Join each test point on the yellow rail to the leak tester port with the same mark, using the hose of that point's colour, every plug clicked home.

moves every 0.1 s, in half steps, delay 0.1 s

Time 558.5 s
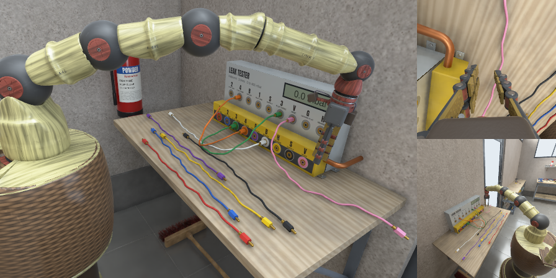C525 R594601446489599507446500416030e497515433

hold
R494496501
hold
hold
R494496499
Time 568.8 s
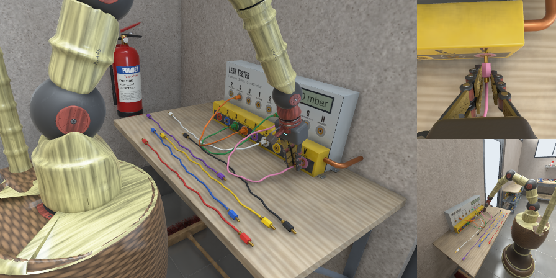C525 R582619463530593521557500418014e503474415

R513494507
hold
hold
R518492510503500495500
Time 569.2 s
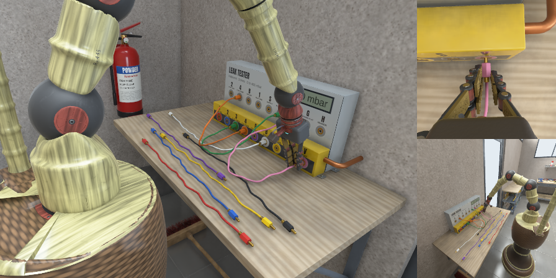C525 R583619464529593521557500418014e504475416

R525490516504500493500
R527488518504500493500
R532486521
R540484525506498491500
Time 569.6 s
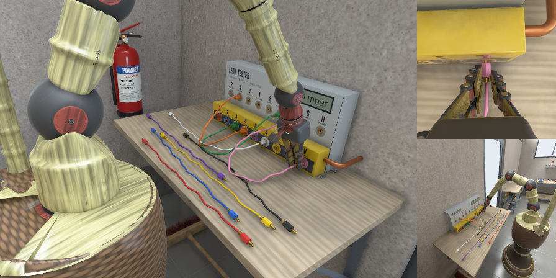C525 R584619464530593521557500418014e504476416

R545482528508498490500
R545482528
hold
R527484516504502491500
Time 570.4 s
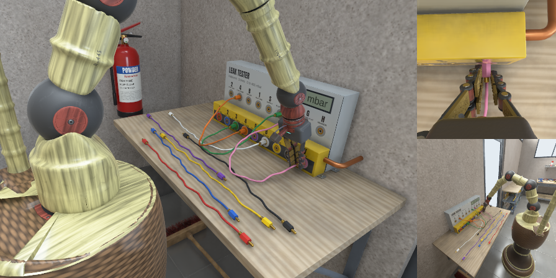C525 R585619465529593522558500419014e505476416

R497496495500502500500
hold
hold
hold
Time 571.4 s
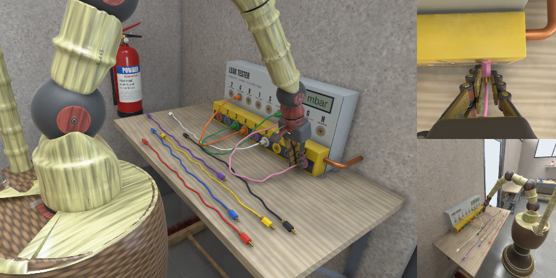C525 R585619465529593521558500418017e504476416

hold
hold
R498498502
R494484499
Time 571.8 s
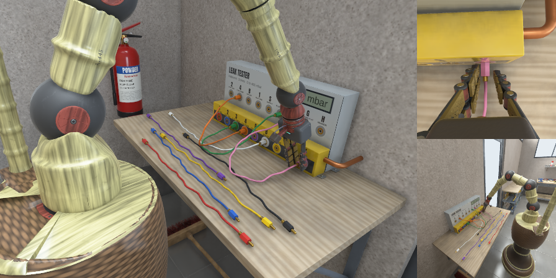C525 R585619465530593521557500418027e504476416

R491458496
R489432494500508500503
R487416493498522502500
R489412496497534503500
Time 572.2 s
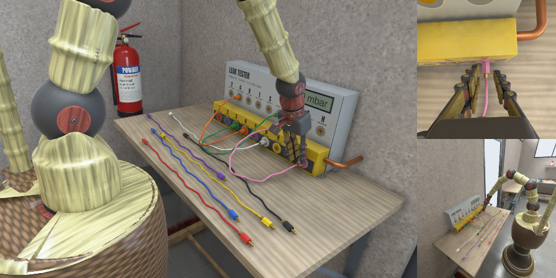C525 R583610464530593520554500416027e501471414

R490416498497538505500
R492418498497538505500
R493418494497538505500
R491422486499538506500
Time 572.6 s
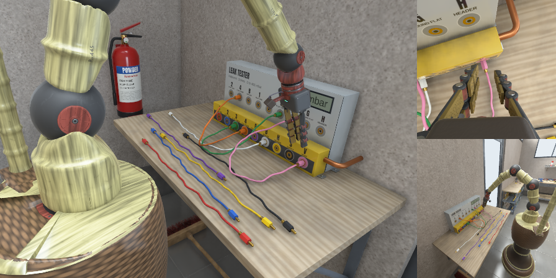C525 R581593463531594510531500405030e492463413

R484436468499538506500
R480456451499538506500
R477478436499540506500
R476498429501538506500
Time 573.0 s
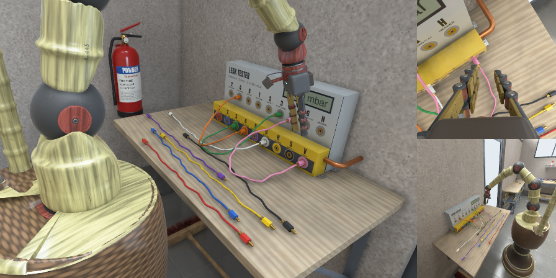C525 R578582456529596501504500400030e486457409

R476510429501538506500
R476516429501538506500
R476522429501538506500
R476526429501538506500
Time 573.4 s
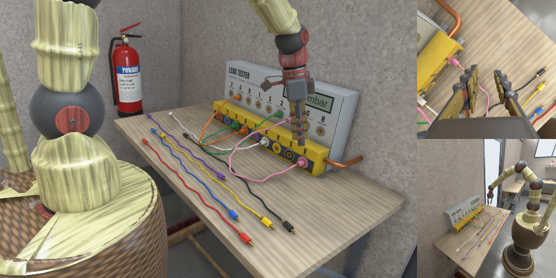C525 R574585441524597495476501403030e484455404

R476528431501538506500
R476526431501538506500
R476528431501538506500
R476530431501538504500
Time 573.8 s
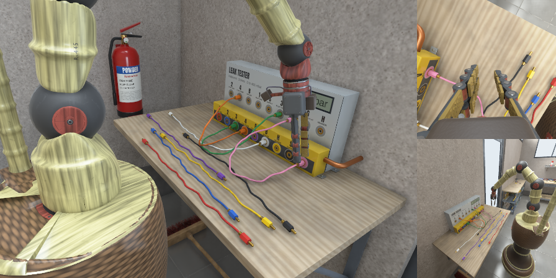C525 R569591427518598491451500413030e485455401

R476530431501538504500
R476530431503538505500
R476530429503538503500
R476528429503538503500
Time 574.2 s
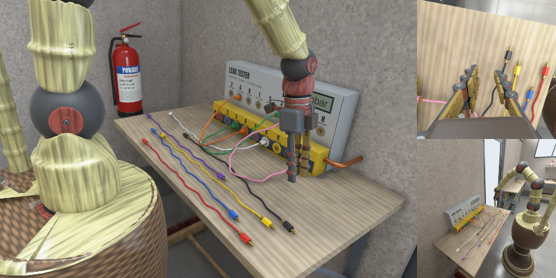C525 R565598413511599489429500430030e487457396

R474528431503538503500
R479524438503534503500
R482520451502526502500
R486512468502516502500
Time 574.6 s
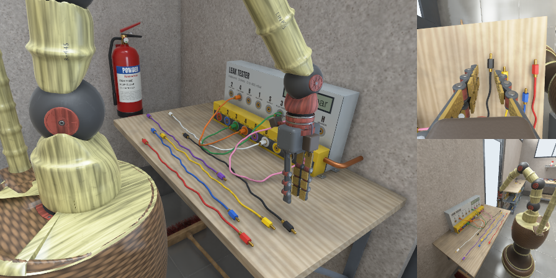C525 R561604399507599490414500450030e489458391

R491504486500508500500
hold
hold
hold
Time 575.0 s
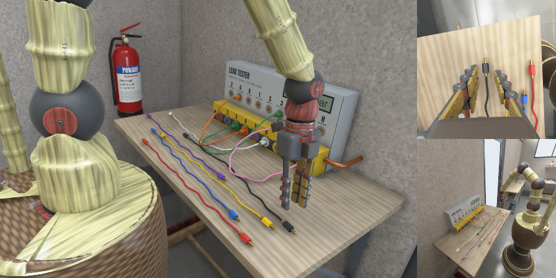C525 R560606396506599490411500455030e489458390

hold
hold
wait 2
R494520509500498500500
R492548517
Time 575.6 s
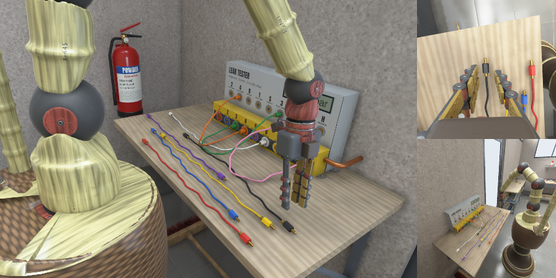C525 R560606396506599489411500454030e489458390

R492572519500498500500
R495574515
R494558507
R496534501
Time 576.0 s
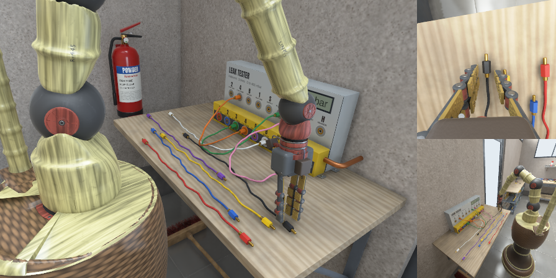C525 R559621400505599489412500453030e497465393

R496512499
hold
hold
R498496500500498500470
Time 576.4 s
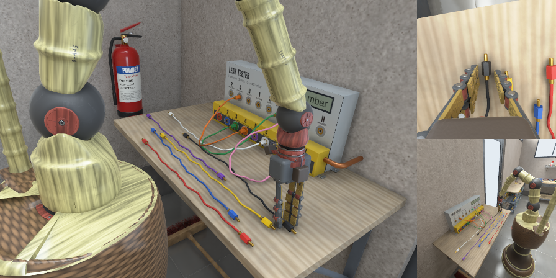C525 R559624400506599489412500453030e500468394

hold
R498498500500500500500
hold
hold
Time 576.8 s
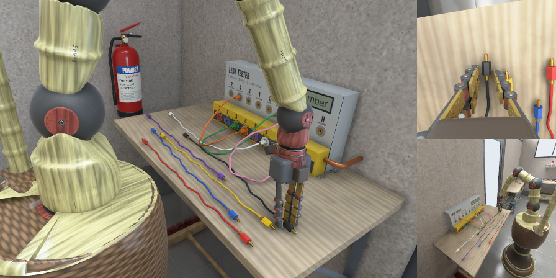C525 R559624400505599489412500453024e500468394

hold
hold
hold
hold
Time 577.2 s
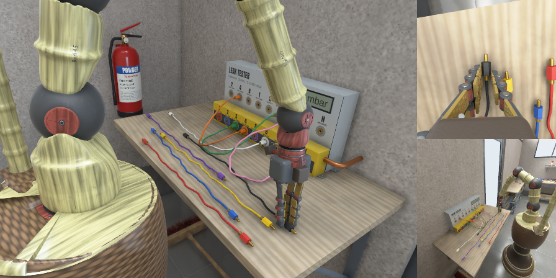C525 R559624400505599489412500453017e500468394

hold
hold
hold
R498468500500496500500
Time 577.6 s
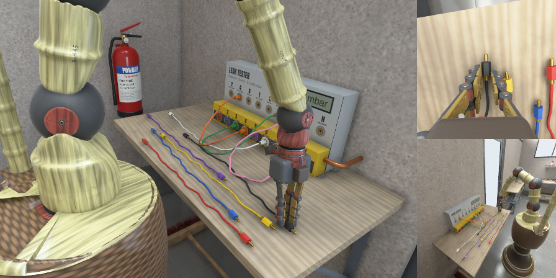C525 R559624400505599489412500453016e500468394

R498440502500490500500
R500424510500478500500
R498430520500468500500
R503438535500462500500
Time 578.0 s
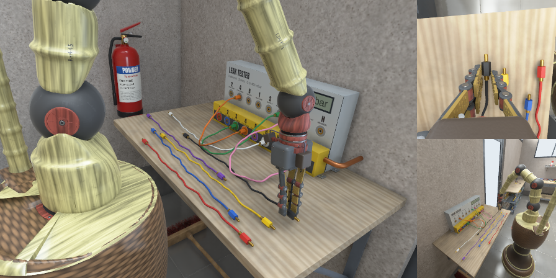C525 R559613401507599490417500444016e494463393

R504446548500460500500
R506452557500460502500
R507452561500460500500
R505452560502460500500
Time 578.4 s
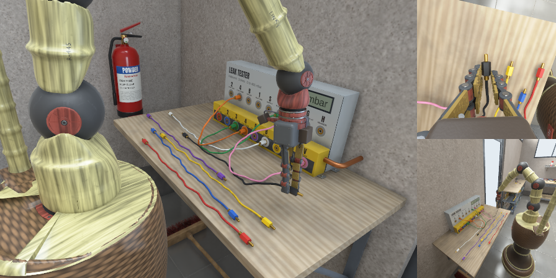C525 R561603411509599492437499423016e488457394

R504452558502460500500
R504452558502460500500
R506452559500460500500
R505454560500460500500
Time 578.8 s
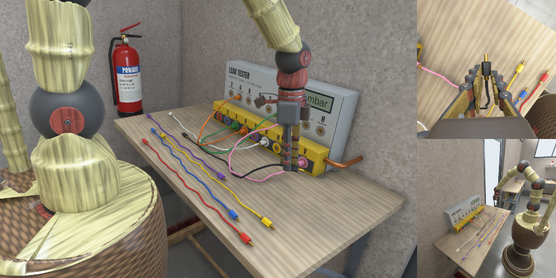C525 R562593424511599495461500408016e483454397

R507454561502460500500
R505458560502460500500
R507458563502460500500
R507464563500460500500
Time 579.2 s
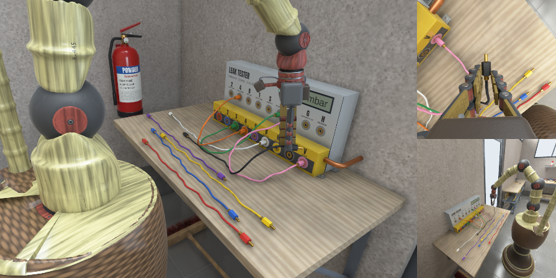C525 R564585436512599499489500401016e481453400

R506468565500460500500
R508478567500460500500
R507486571502460500500
R507496571502460500500
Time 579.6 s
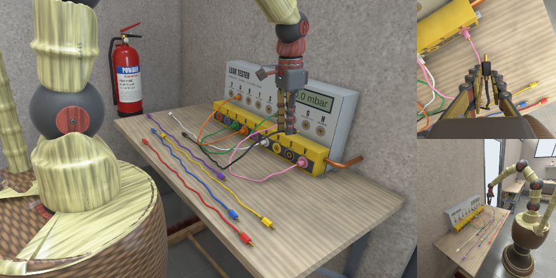C525 R565579450512599501518499402016e482453404

R507502571502460500500
R509510572502460500500
R508522569502462498500
R506552557502470498500
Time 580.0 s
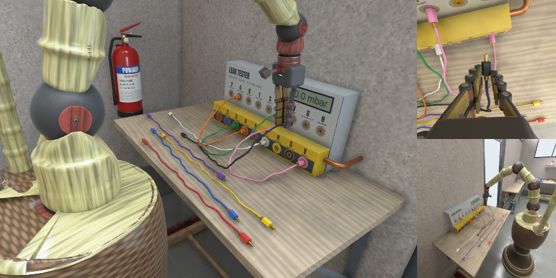C525 R567581466510599505546500411016e486457411

R504582540502478498500
R500604518500488500500
R499608504
R504598501502500498500
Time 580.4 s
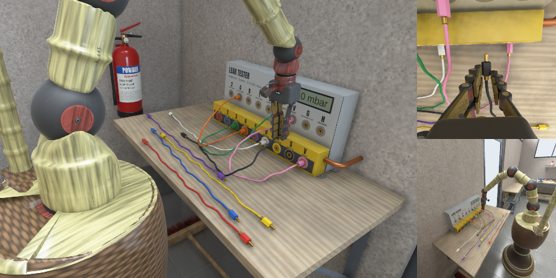C525 R568599473509599506558500418016e494465419

R508584502
R511564504
R509548504
R505524503
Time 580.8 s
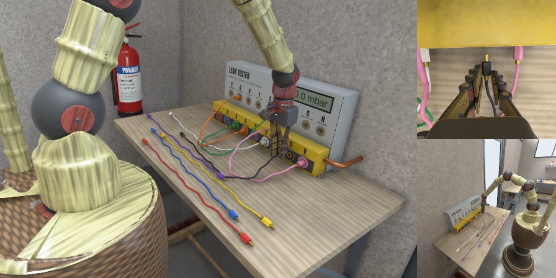C525 R571615475510599507558500418016e501475424

hold
hold
R498494498
hold
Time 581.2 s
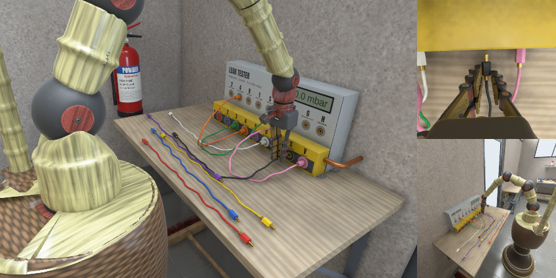C525 R571617475510599507557500418016e502477425

hold
hold
R500496498
hold
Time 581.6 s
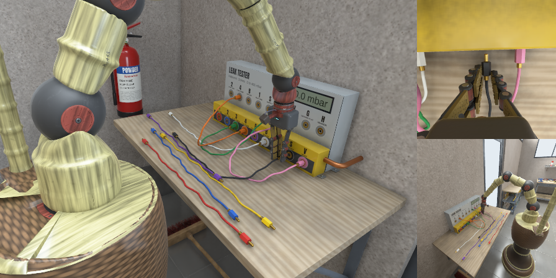C525 R571618475510599507557500418016e503477425

hold
R498498500
hold
R500496500500498500500
R503494503500496500500
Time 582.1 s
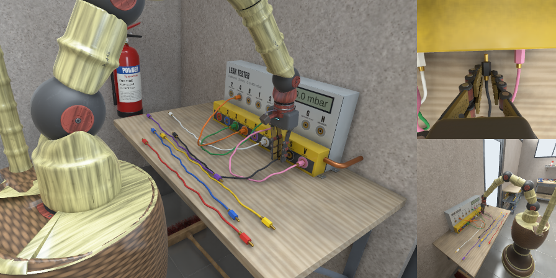C525 R572618475510599507557500418016e503477425

R507494504
R511496506
R512496509
R512496509
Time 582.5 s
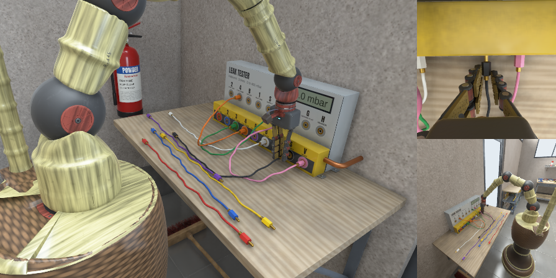C525 R573617476510599507559500419016e504478425

R512496509
hold
hold
hold
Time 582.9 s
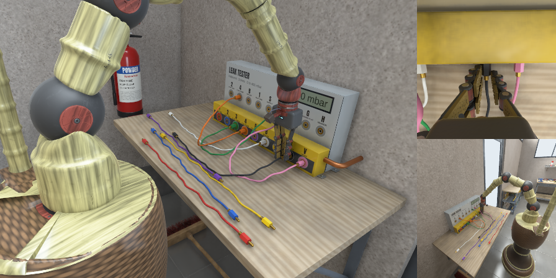C525 R575617477509599507559500419016e505479426

R510494508503498497500
R518490512503498495500
R525488518
R530486521506500493500
R536484524508498490500
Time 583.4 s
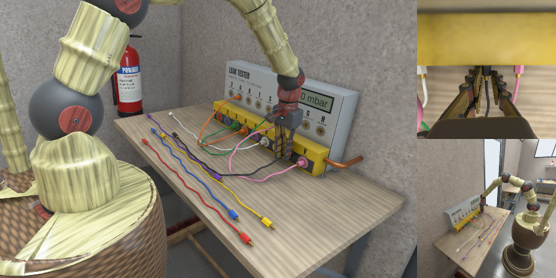C525 R576617477509599506559500420016e506480427

R536482524
R537482526
R536482524
R525486518506500489500
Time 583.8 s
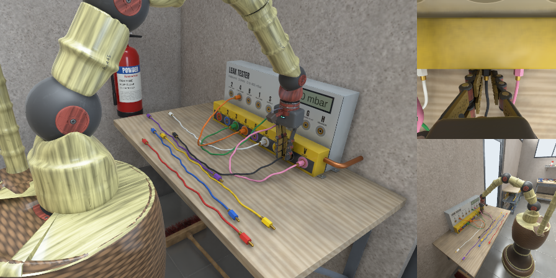C525 R576617478508599506560500420016e507482428

R514490509506502493500
R503492503503502495500
R497496497502502498500
R495496497
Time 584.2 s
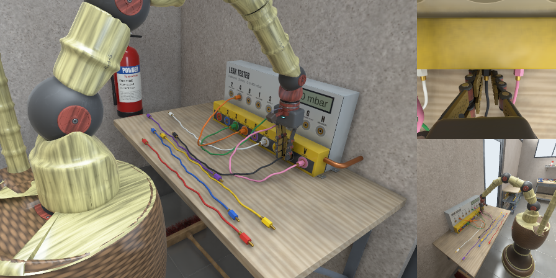C525 R576617478509599506560500420016e506481427

hold
hold
R495496497500500500511
hold
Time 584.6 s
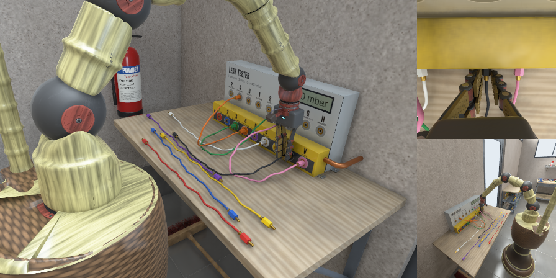C525 R576617478509599507559500420016e506480427

hold
hold
hold
hold
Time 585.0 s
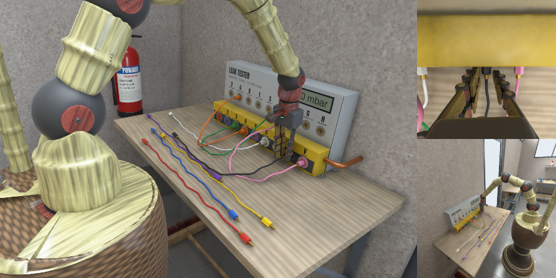C525 R576617478509599507559500420027e505479427

R498482498
R493456494
R490422492500496498503
R486398489500486498500
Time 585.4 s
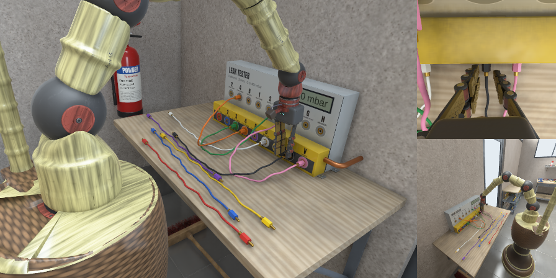C525 R575612477509599507560500420027e504477425

R485384493500478500500
R482384496500474502500
R469400512500474502500
R441426536500472502500
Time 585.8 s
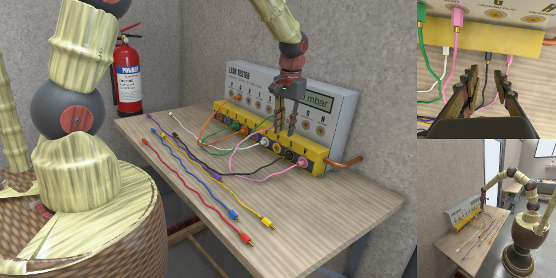C525 R572590476509599509571500430030e495466419

R418456558498472502500
R410478568498474500500
R407492572500474500500
R407496570502474500500
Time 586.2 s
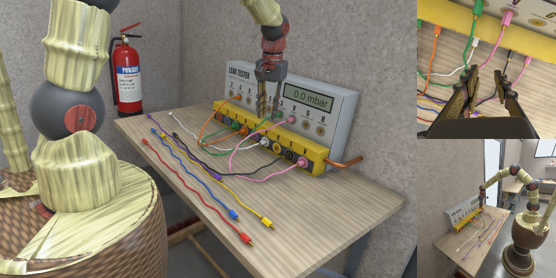C525 R556582488507599509583499444030e485460420

R407494570502474502500
R408496568502474502500
R408498568500474502500
R408500568500474500500
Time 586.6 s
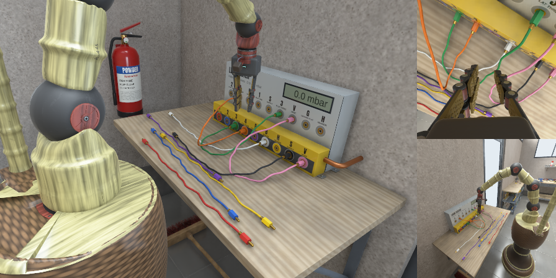C525 R537582503505599510592499461030e478459425

R409502570502474500500
R410506568502474502500
R410510567502474502500
R410514567502476502500
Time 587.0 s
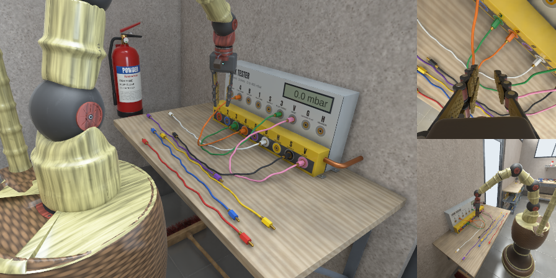C525 R517583517503599510598499479030e471460431

R411516569502476502500
R412520567502474500500
R412522567502474500500
R410524565502474500500
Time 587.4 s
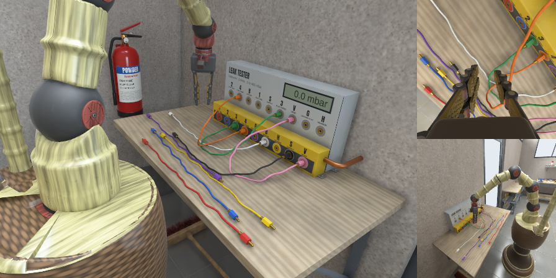C525 R499588532501599511600499496030e465463440

R412522567502474502500
R412522567502474502500
R414522567502474500500
R412524567502474500500
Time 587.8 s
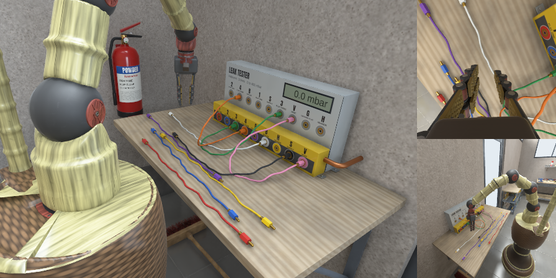C525 R480593547499599511599500515030e459469450

R412522567502476500500
R412522567502476502500
R412522567502474502500
R412524565503474503500
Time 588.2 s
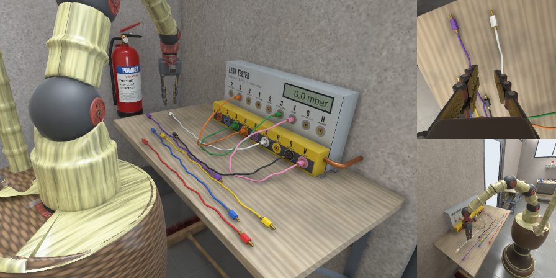C525 R462598561497599510595500532030e452478461

R412522565504474501500
R412522567502474500500
R421520561502478500500
R436516550502482500500
